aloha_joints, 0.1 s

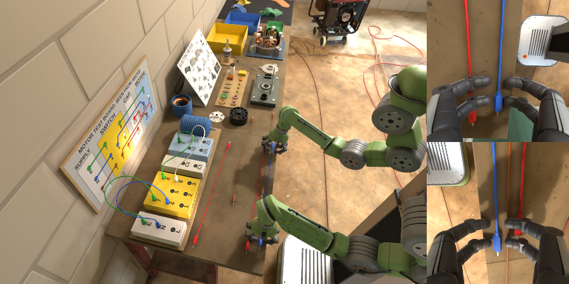R joints 26 -36 73 66 43 -118 14, 417 -345 1, 13 0 -99, 99 -1 13, 20, tips 18 -18 131, 18 18 130, -18 19 131, -18 -18 131. L joints -13 -32 69 67 48 -131 61, 416 120 -1, -1 0 -100, -100 -2 1, 21, tips 18 18 130, 18 -19 131, -18 -19 131, -18 18 130. Torso joints 743. Base. Camera 497 532 1042, 16 -63 -76, -97 -24 -1
[-0.224, -0.557, 1.197, 1.172, 0.837, -2.288, 1.073, 0.17, 0.018, 0.018, 0.130, 0.018, -0.019, 0.131, -0.018, -0.019, 0.131, -0.018, 0.018, 0.130, 0.454, -0.631, 1.272, 1.146, 0.750, -2.051, 0.251, 0.16, 0.018, -0.018, 0.131, 0.018, 0.018, 0.130, -0.018, 0.019, 0.131, -0.018, -0.018, 0.131, 0.743, 0.000, 0.000, 0.000]

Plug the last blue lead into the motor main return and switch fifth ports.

[-0.225, -0.555, 1.177, 1.181, 0.820, -2.262, 1.052, 0.17, 0.018, 0.019, 0.130, 0.018, -0.018, 0.130, -0.018, -0.019, 0.131, -0.018, 0.018, 0.130, 0.454, -0.624, 1.260, 1.142, 0.742, -2.038, 0.243, 0.17, 0.018, -0.018, 0.131, 0.018, 0.019, 0.130, -0.018, 0.019, 0.131, -0.018, -0.018, 0.131, 0.743, 0.000, 0.000, 0.000]
